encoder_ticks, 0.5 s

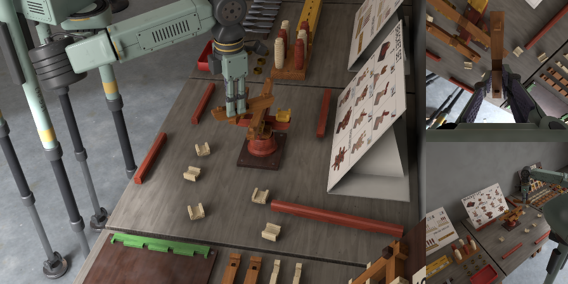R joints 61 110 -75 106 -67 98 -3, 675 -28 234, -1 0 -100, 79 -61 -1, 19. Torso joints 586. Base. Camera 1242 -910 939, -46 64 -61, 84 53 -8
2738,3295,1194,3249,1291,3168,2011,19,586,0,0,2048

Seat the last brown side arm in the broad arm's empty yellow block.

2638,3286,1167,3207,1266,3158,1812,0,585,0,0,2048
